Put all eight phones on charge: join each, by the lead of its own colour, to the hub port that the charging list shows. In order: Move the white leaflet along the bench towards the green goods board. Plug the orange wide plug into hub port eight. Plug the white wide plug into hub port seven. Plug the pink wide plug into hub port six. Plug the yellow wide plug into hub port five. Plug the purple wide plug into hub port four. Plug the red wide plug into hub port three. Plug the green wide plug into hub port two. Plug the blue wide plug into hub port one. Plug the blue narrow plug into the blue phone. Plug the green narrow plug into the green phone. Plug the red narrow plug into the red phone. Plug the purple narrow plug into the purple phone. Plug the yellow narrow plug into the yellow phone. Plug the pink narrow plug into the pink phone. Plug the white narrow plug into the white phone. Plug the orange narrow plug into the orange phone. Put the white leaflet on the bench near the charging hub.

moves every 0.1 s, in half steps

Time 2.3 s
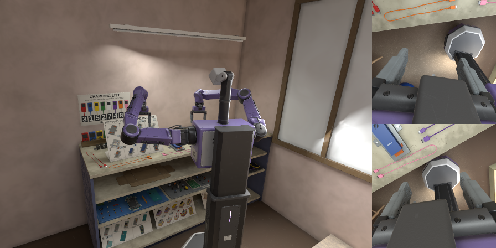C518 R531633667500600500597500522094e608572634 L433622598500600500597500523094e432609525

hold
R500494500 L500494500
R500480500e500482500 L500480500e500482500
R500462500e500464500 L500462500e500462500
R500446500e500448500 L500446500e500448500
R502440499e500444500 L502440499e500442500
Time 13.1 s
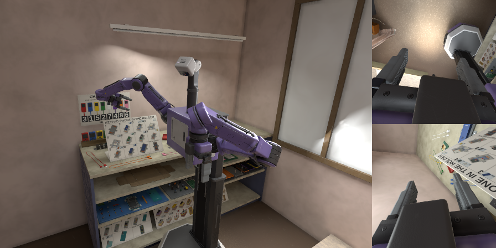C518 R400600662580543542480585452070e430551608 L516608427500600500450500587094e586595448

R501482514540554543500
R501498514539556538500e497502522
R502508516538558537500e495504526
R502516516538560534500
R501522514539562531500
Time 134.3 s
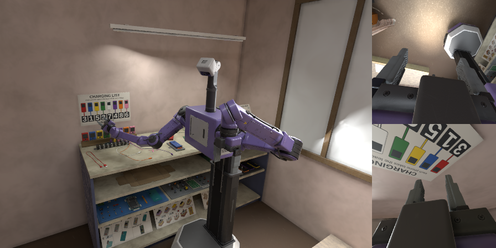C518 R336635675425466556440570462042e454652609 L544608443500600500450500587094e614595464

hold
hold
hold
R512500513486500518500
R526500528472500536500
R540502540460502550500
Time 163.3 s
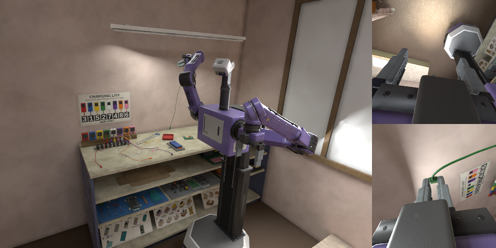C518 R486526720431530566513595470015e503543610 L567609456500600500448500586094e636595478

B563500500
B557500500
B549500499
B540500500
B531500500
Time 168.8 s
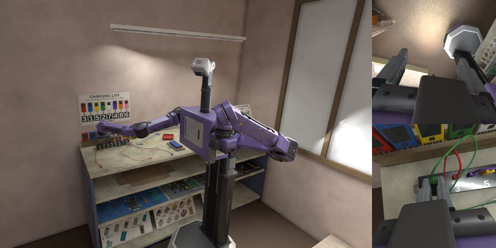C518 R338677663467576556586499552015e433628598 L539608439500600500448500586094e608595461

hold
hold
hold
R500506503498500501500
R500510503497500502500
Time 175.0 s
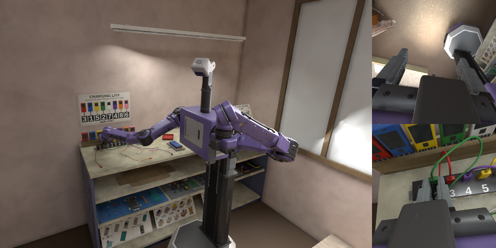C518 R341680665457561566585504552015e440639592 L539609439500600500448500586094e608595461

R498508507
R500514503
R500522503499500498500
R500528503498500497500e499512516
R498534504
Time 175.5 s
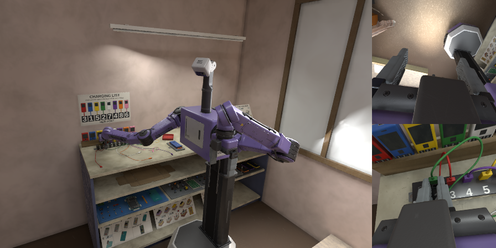C518 R341680666456560567585504552015e440640593 L540609438500600500448500586094e608595461

R498536504
R498534504
R500526503
R501518502496500495500
R500516500
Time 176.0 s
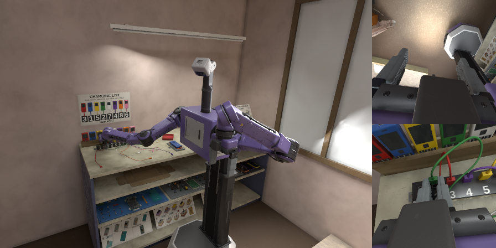C518 R341680666455559567585504553015e440641594 L540609438500600500448500586094e608595461

hold
hold
hold
R501506502
R501498502
R503496498
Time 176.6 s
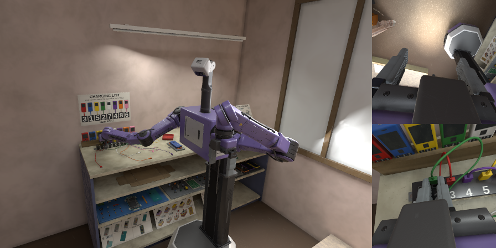C518 R341680666456560567585503553015e440640593 L539609439500600500448500586094e608595461

R504496495
hold
R502500496
R502504499
R500508500
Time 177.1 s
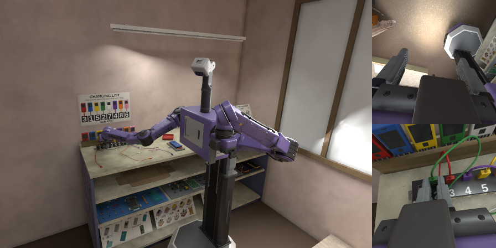C518 R341680665457561567585503552015e441639592 L539609439500600500448500586094e608595461

R500508500
R500508500
R500508500
R500510500
hold
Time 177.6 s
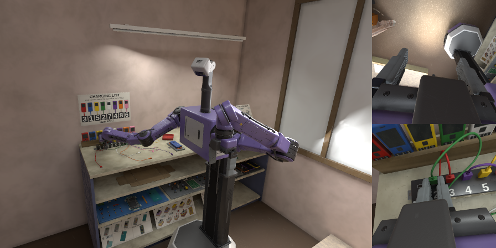C518 R342681665456560567585504552015e441640592 L539609439500600500448500586094e608595461

hold
hold
R498512501498500497500
R498516501
R498520501496500498500
R498520501496500498500
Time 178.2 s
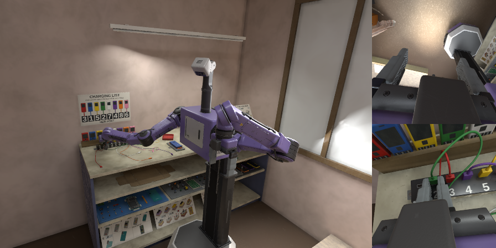C518 R342681665456560567585504552015e441640593 L540609438500600500448500586094e608595461

hold
hold
R498512501498500497500
R498504501
hold
R500502500499500498500
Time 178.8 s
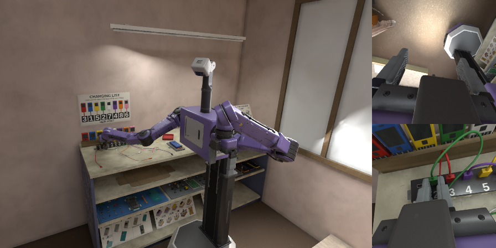C518 R342681665457561567585504552015e440640592 L539609439500600500448500586094e608595461

hold
hold
hold
R500502500500500500510
R500502500500500500504
R500502500499500498500
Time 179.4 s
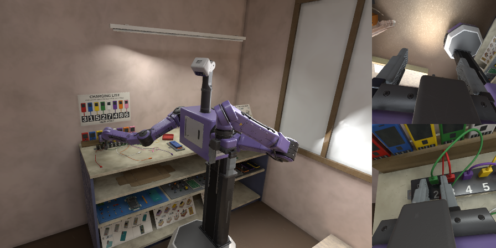C518 R342681665457561567585503552018e441640592 L539609439500600500448500586094e608595461

R500502500495500496500e494496505
R500500500491500492500e489488508
R500498500486500488500
R500496500482500483500
R500494500480500483500
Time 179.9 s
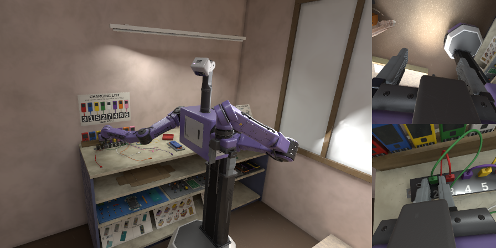C518 R342681665460566563585502552019e438636594 L539608439500600500448500586094e608595461

R502496499481500484500
R502496499486500488500
R502498499491500492500
hold
hold
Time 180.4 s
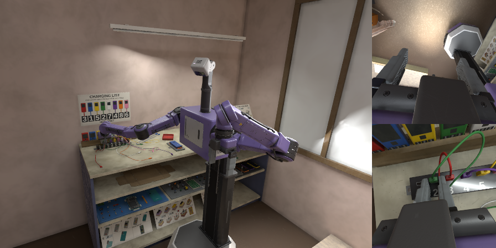C518 R342680665467576555585499552019e434630596 L539608439500600500448500586094e608595461

hold
R499500498498500501481
hold
R500500500
hold
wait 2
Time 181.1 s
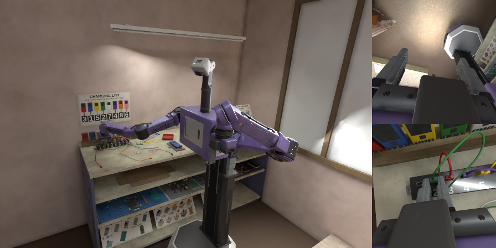C518 R342680665467577555585500552015e434630596 L539609439500600500448500586094e608595461

R498506501
R498512501499500498500
R498518501
R497524502
R497526502
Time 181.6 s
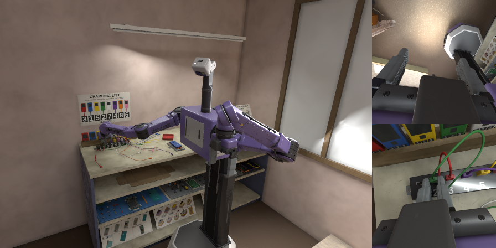C518 R342681665466576555585500552015e434630597 L540609438500600500448500586094e608595461

R497522502
R498508501
R500498500500500500500
R502496499
hold
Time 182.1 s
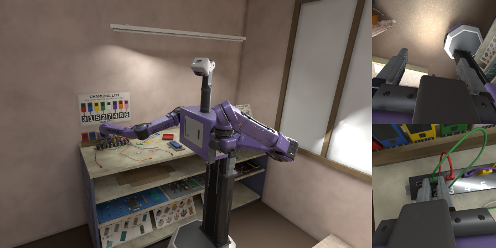C518 R342681665467577555585500552015e434630596 L539608439500600500448500586094e608595461

hold
hold
R500496500500500500510
R500496500500502500506e502506503
hold
R502500499
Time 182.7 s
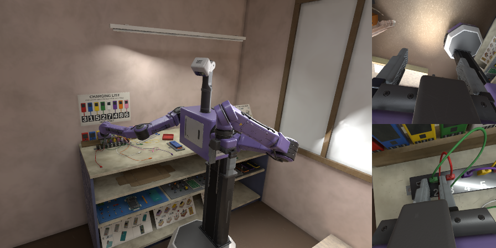C518 R342681665467577555586500551021e434631597 L539609439500600500448500586094e608595461

R502500499
R505490494
R509476486
R516458475
R523448470502498499500
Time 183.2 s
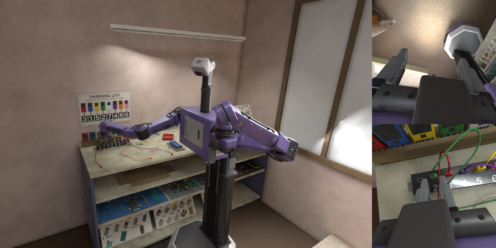C518 R343676662467577555586500552021e435629593 L539608439500600500448500586094e608595461

R532448483504494492500
R543454507510488483500e511488469
R558452544514480469500e504488485
R573442573519470458521e496490498
R584418594520464447500e489474506
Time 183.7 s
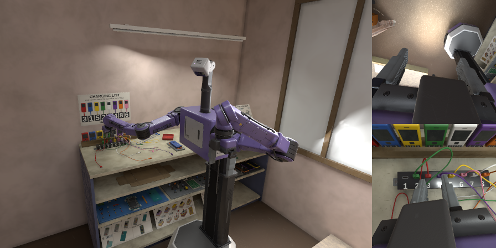C518 R355665668473577558575479562042e437626586 L539609439500600500448500586094e608595461

R593398603521460441500e482470516
R598386606521460439500e477460523
R599390608517460437500e477464530
R599410608516460435500e474474542
R598436606513458435500e476490548
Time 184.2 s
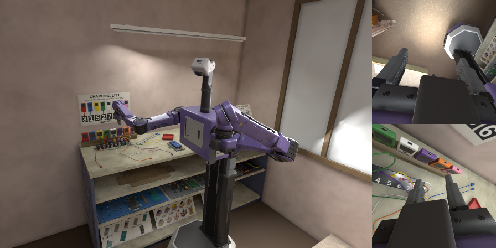C518 R376642691491577563535443575042e433619591 L539609439500600500448500586094e608595461

R599466604510458434500e482508549
R600486602509460436500e484520552
R599498601506460435500e486526558
R598506599503460435500e490532560
R599520598500460434500e494538565
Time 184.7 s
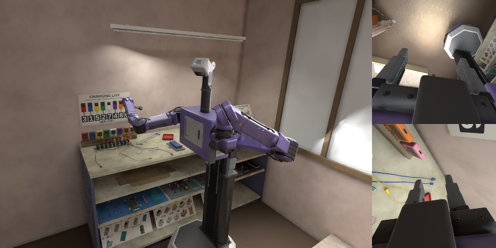C518 R398640713508575566480436574042e429622603 L539609439500600500448500586094e608595461

R599540598498460434500e501550564
R598570596495462434500e511566567
R597596595492462433500e521578567
R596616593490462434500e530584570
R597620592488464434500e538582569
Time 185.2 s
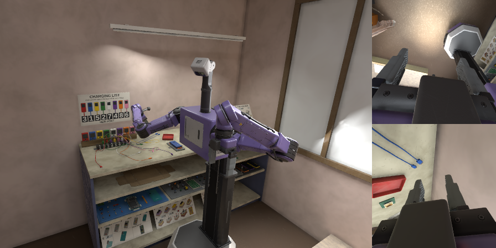C518 R419658734525570567433463564042e432636618 L539608439500600500448500586094e608595461

R594608587487466437500e540572570
R585588579485468441500e541560567
R568564564488474454500e535544556
R549548545489482466500e527530542
R528542524496490481500e520522523
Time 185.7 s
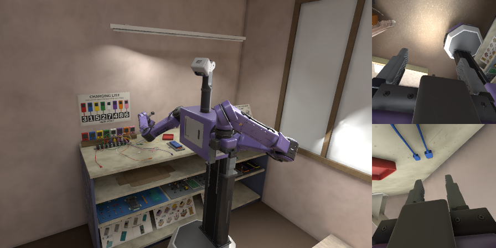C518 R435675749537565567414498551042e440648632 L539608439500600500448500586094e608595461

R513544510e516518511
R504542502500498497500e512516503
R500534500e510512503
R499520498
hold
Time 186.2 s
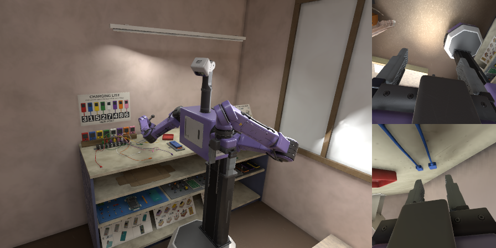C518 R436682749538564567413500549042e442651633 L539608439500600500448500586094e608595461

hold
R500500500
hold
R501502502498500501481
R503512510
R507524520
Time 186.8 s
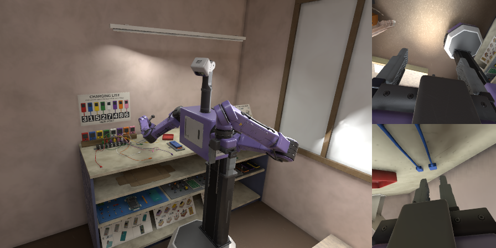C518 R436682750538564567413500549023e443651634 L539609439500600500448500586094e608595461

R510536523
R509540521
R505534514497500500500
R502526506
hold
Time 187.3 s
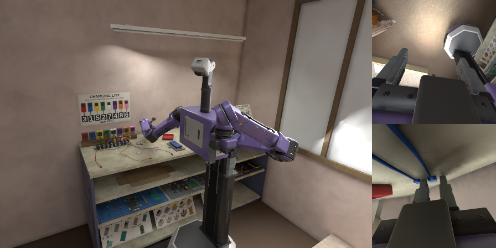C518 R437690753538565566413500549023e444652638 L539608439500600500448500586094e608595461

hold
R499504498500500500477
hold
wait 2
R502504499
hold
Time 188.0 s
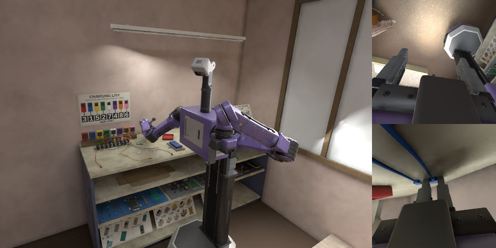C518 R437690754538565566413500549015e444652638 L539609439500600500448500586094e608595461

hold
R502492499e500502500
R500476500e497496500
R500452500e490490497
R500434500501502502500e484482495
R501422494506504508500e480480487
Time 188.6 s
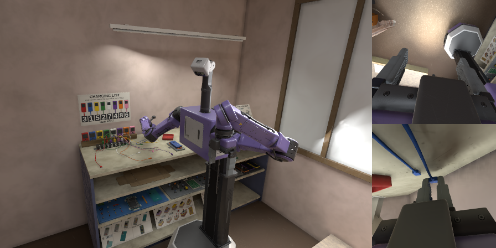C518 R437684753538565566413500550015e443651637 L539608439500600500448500586094e608595461

R500412493510508517500e478478481
R498400487519514531500e475476471
R498384484525520543500e472472463
R496368478530524553500e468464461
R497356477532526559500e467456463
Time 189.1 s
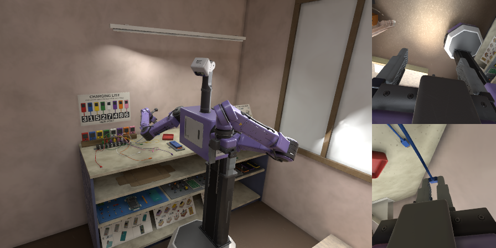C518 R437664751531564571420477556015e438645631 L539608439500600500448500586094e608595461

R496348475530526563500e466448468
R497348477530524565500e467442473
R497346477525524566500e467434477
R499348476524522567500e470430480
R498346474522522569500e472424483
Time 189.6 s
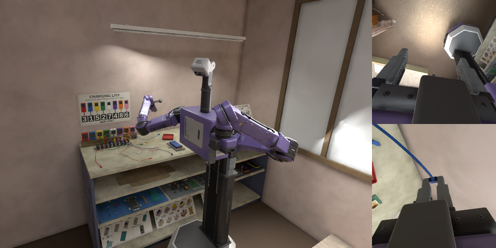C518 R436631746515558580454433558015e430632625 L539609439500600500448500586094e608595461

R496348475520522570500e476422488
R496346475517520572500e478412491
R496348475514518572500e483412490
R498346474513518573500e487404490
R495346474510516573500e496400491
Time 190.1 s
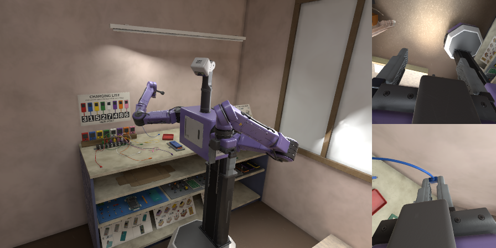C518 R435594739497550587511414550015e426613623 L539608439500600500448500586094e608595461

R495346474507516575500e499398488
R495346474506514574500e506398491
R497346472504512575500e513396490
R497346472501510574500e520396490
R497346472500510576500e528394487
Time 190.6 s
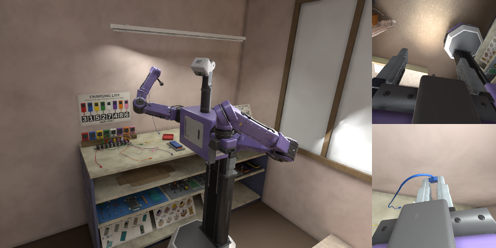C518 R434563734482541589556430544015e427589620 L539609439500600500448500586094e608595461

R493348470496508574500e541384471
R476360455490500573500e561372444
R455376434484490568500e582368420
R416404393473472558500e611372391
R391426362469460546500e630386387
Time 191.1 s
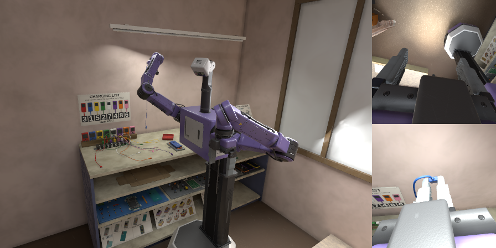C518 R429533724462534586584474547015e441562608 L539608439500600500448500586094e608595461

R409456383476464528500e603424417
R452476433488480514500e557462459
hold
hold
R496506508
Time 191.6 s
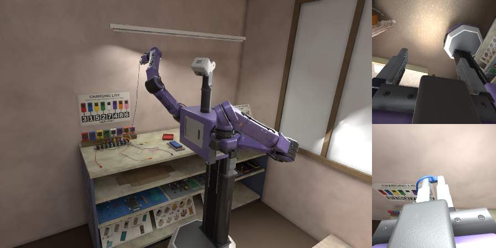C518 R416526707442535573577495564015e454553597 L539608439500600500448500586094e608595461

hold
hold
hold
hold
R482498476496492501500
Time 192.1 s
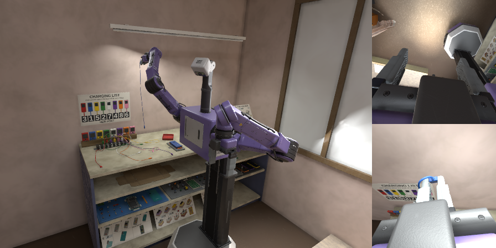C518 R416526707442535573577494564015e454553597 L539609439500600500448500586094e608595461

R463492445491482502500
R437482400485472504500e534490472
R423474368482464503500e539488468
R414470340480460497500e540490467
R414470327481462492500e543488470
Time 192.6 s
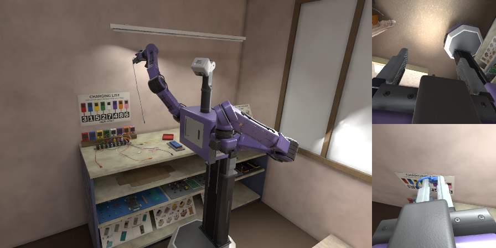C518 R403522686428541557563502578015e461551591 L539609439500600500448500586094e608595461

R427480327485468484500e535494471
R441492336487476480500e528498474
R456504350491486474500e517504477
R465512364494494472500
R473518378498500471500
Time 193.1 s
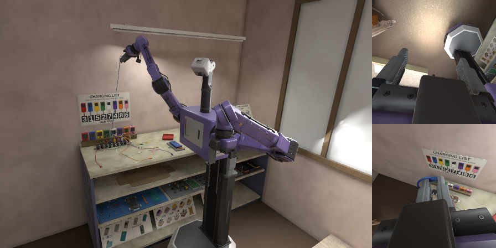C518 R390521651428556541550501586015e466551585 L539609439500600500448500586094e608595461

R478524389503504470500
R488538398504512469500e493518478
R495550404504516469500e482532473
R500560410506522468500e473544468
R503566418507524470500e467550470
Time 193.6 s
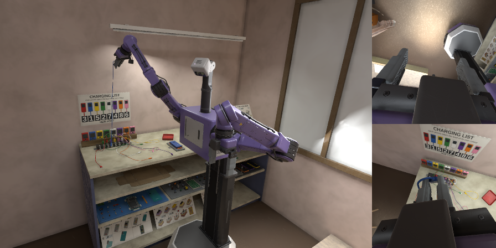C518 R387529629446569548556487582015e464556580 L539609439500600500448500586094e608595461

R502566433512526473500e467552470
R498564451514526479500e474552472
R486560475510522487500e476546478
R474558499506516495500
R463550521500512500500
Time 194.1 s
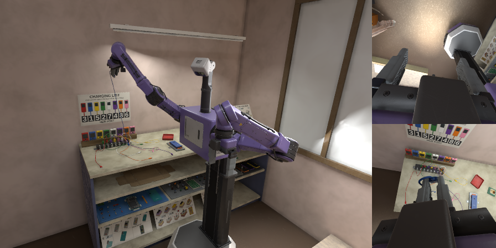C518 R385543619466571561567472569015e458567574 L539609439500600500448500586094e608595461

R454538532496510505500
R451526537493508508500
R451522537492506509500
R451530537492506509500
R449546536492508509500e469522519
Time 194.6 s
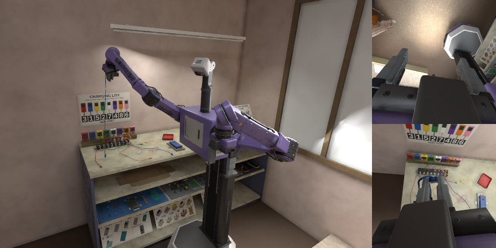C518 R375550626467572560572479566015e452568579 L539608439500600500448500586094e608595461

R448578537493508508500e470548500
R448606537493508508500e472566486
R448628537493508508500e474578479
R449634536493508508500e472580483
R452640536493508508500e473584488
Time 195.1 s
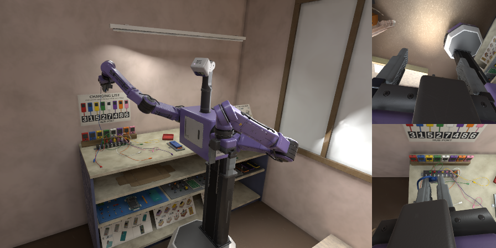C518 R365569633466574559577486562015e445581577 L539609439500600500448500586094e608595461

R451650537493508508500e477584493
R451676537493508508500e481594492
R449702536493506508500e482606496
R449730536493506508500e488624501
R449748536493508508500e490626513
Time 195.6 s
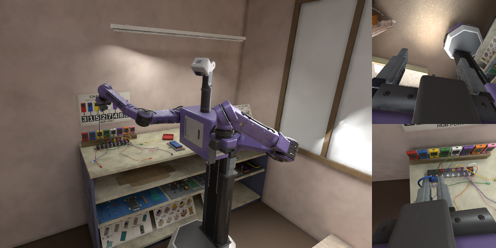C518 R353612642465575557581494558015e441603576 L539609439500600500448500586094e608595461

R451754537493508508500e489616526
R452744536493508508500e487606540
R455708534493506508500e485586549
R460668533492504506500e483570558
R463620533494502505500
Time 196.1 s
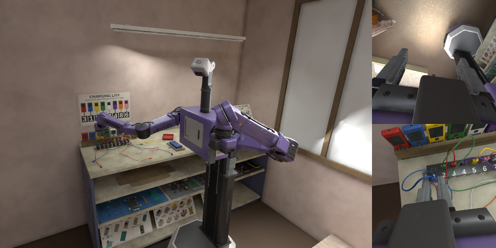C518 R342661650465576555585500553015e438625585 L539608439500600500448500586094e608595461

R468586537
R469560539
R472546539498500501500
R475534534
R481524524
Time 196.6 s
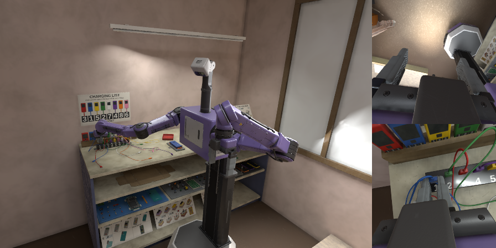C518 R337675658465576555585502552015e433629598 L539608439500600500448500586094e608595461

R490512513
hold
hold
hold
hold
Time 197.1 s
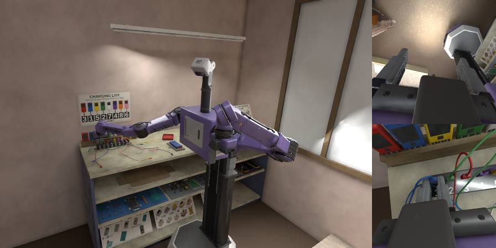C518 R335677661465576554585503552015e432629601 L539609439500600500448500586094e608595461

hold
R497498500
hold
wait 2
R501506502
R504510502
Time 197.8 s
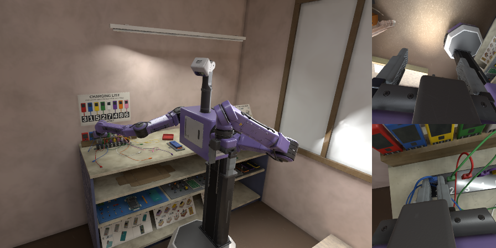C518 R334678661465576554585503552015e432629601 L539609439500600500448500586094e608595461

R504512502
R503508500
R500508500
R500510500
R500514503
